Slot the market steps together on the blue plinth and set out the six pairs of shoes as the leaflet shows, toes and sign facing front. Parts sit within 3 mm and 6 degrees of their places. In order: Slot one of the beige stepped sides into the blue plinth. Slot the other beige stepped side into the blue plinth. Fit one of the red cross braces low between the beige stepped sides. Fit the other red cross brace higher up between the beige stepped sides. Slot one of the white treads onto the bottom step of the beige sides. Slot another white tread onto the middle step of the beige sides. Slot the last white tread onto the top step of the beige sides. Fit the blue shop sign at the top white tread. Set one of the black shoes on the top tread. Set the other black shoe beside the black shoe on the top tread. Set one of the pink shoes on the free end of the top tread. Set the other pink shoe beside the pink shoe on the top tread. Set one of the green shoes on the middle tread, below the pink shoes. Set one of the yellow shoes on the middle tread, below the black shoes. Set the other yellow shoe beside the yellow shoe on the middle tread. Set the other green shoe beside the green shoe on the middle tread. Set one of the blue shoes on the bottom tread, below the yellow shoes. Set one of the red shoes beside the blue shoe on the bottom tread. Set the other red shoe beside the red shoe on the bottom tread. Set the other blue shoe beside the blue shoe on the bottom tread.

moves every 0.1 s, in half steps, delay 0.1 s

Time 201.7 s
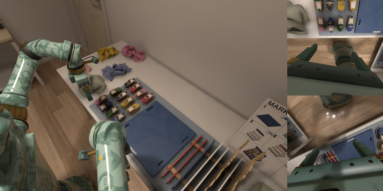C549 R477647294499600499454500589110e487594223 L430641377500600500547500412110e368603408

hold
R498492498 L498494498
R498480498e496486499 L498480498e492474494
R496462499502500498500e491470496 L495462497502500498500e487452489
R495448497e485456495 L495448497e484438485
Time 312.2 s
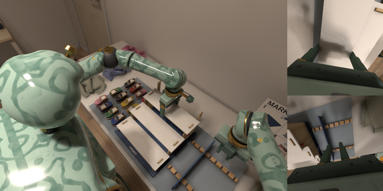C549 R573651303500600499566500424026e559592233 L530665366500600499425500434093e463600390

hold
L500500500500500500517
hold
hold
hold
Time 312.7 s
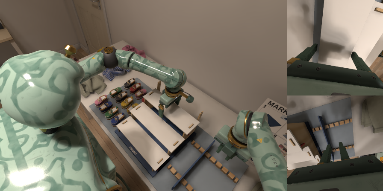C549 R573651303500600499566500424026e559592233 L530666366500600499425499434110e463600390

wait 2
R486500503500500500496 L498478498
R472506504 L496454499
R455528508 L489426507
R443554511 L477410518
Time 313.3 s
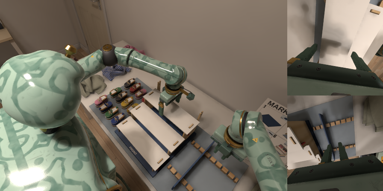C549 R569652304500600499565500424022e560593233 L529659366500600499425500434110e462598390

R439572512 L451420538
R443580511 L428442560
R461574507 L414470571
R479564505 L408488574e407484558
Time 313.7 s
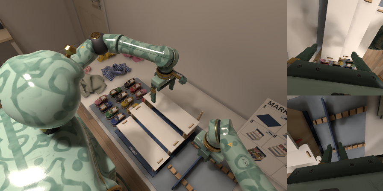C549 R557668306500600499566499425022e561599235 L518644375501600500425500434110e452588398

R492548500 L410496574e403494553
R498534498e501510504 L414500571
R498516498 L428502560
L443502546
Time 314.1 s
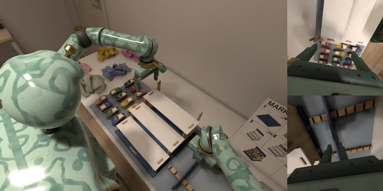C549 R556678306500600499565499424022e561604237 L500644391501600499425500434110e432587409

L453506537
L459510534
L464522529
R500498500 L471530525
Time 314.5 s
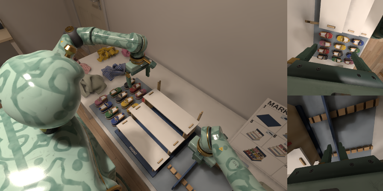C549 R556678306500600499565500424022e561604237 L491645399500600500425500434110e421589413

L481534515
L490530509
L495520503
L498506500
